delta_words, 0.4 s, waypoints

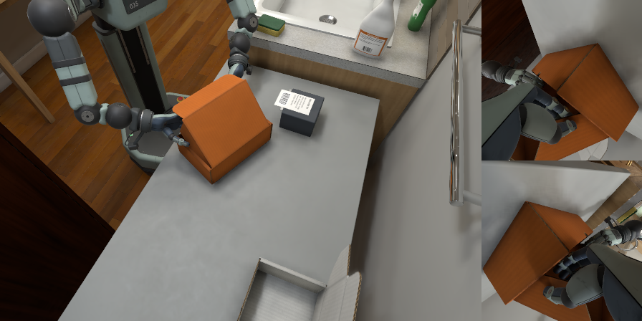R -140 674 500, 78 20 -59, 54 25 80, 23, tips 13 20 104, 17 55 105, 3 55 105, -10 56 102. L 12 672 647, 53 19 -82, 84 -23 49, 0, tips 12 -29 104, 17 -39 104, 3 -39 104, -10 -44 100. Base. Camera 773, 0 84 54, 100 0 0

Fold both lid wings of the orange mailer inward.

R left 9 up 2 away 5 tipaway 6 tipright 1 close 4t500503500i500500500m500500500r500499500 L down 1 tipaway 0t496478490i498523485m500500500r500500500 B500500500
